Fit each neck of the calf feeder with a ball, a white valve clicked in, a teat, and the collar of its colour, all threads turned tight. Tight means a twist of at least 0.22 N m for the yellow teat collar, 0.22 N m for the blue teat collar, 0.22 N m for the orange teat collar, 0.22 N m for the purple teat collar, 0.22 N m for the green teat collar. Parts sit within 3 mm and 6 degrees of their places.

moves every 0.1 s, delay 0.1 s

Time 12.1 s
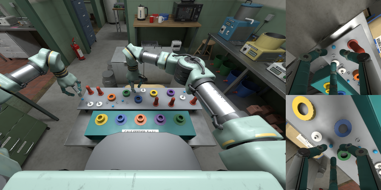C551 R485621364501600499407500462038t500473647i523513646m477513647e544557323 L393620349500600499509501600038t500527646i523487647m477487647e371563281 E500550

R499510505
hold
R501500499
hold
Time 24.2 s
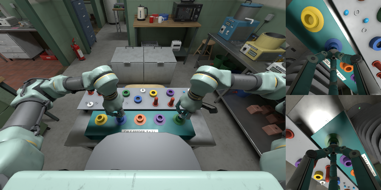C551 R553615311500600500409500458007t500489646i510506646m490506646e621556295 L467615310500600499508501600008t500512646i510495646m489494646e399572308 E500550

R500506499 L499507499
R500513499 L500514498i485507491m515511490
R500517499 L500517498
R499516500 L500516498
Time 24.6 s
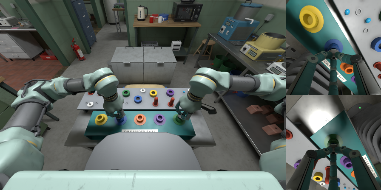C551 R553617311500600500409500458007t500489646i510506646m490506646e622557295 L467617310500600499508501600008t500512646i510495646m489494646e398574307 E500550

R499513499 L499514499501500500500
R499512499 L499513499
R500511499 L500511499t500487493i484508490m516511489
R500511499 L500513499t500486493i483509489m517512489
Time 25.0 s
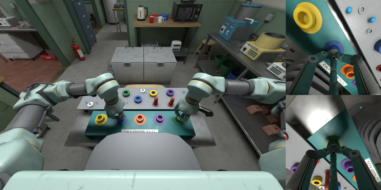C551 R553622311500600500409500458007t500489646i511506646m490506646e621561295 L467622310500600500508500600008t500512646i510495646m489494646e398577306 E500550

R500514499 L500515499t500484492i481511487m520511487
R500516499 L499517499t500484491i480511486m521512486
R500516499 L499517499
hold
